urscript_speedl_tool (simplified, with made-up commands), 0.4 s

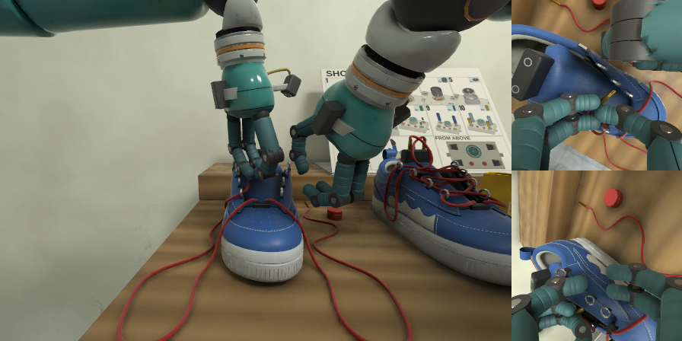R 73 71 313, -25 74 62, 39 67 -63, 18, tips 0 -18 130, 12 17 131, -12 17 131. L 4 65 311, 14 98 15, 44 8 -90, 0, tips 0 7 129, 12 -5 131, -12 -3 130. Base. Head 0 10. Camera 158, 0 17 98, 100 0 0

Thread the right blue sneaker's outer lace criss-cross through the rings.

right: speedl(in_tool([0.001, -0.001, 0.001, 0.00, 0.00, 0.00]), a=5)
right: rq_move(218)
right: set_thumb([0.000, 0.000, 0.000])
right: set_index([0.000, 0.000, 0.000])
right: set_middle([0.000, 0.000, 0.000])
left: speedl(in_tool([0.000, 0.000, 0.000, 0.00, 0.00, 0.00]), a=5)
left: rq_move(255)
left: set_thumb([0.000, 0.000, 0.000])
left: set_index([0.000, 0.000, 0.000])
left: set_middle([0.000, 0.000, 0.000])
set_base([0.000, 0.000, 0.000])
set_head([0.00, 0.00])
